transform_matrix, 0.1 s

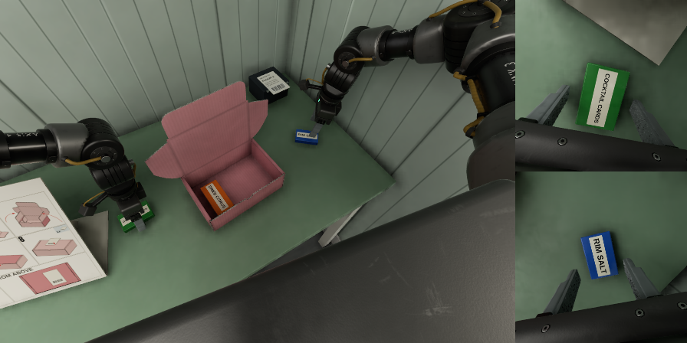R 584 -399 69, 9 15 -98, 87 -50 0, 64. L 493 215 22, -5 17 -98, 96 27 0, 88. Base. Head -20 58. Camera 116 -24 687, 50 -18 -85, -35 -94 0
right matrix: 0.490 0.867 0.090 0.584 0.854 -0.498 0.153 -0.399 0.177 0.002 -0.984 0.069; gripper: 0.064
left matrix: -0.264 0.963 -0.048 0.493 0.949 0.269 0.168 0.215 0.175 -0.002 -0.985 0.022; gripper: 0.088
base: 0.000 0.000 0.000
head: -0.354 1.011

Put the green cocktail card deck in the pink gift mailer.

right matrix: 0.490 0.867 0.091 0.584 0.853 -0.498 0.153 -0.399 0.178 0.002 -0.984 0.069
left matrix: -0.265 0.963 -0.044 0.493 0.949 0.268 0.167 0.214 0.172 0.002 -0.985 0.016
head: -0.352 1.011
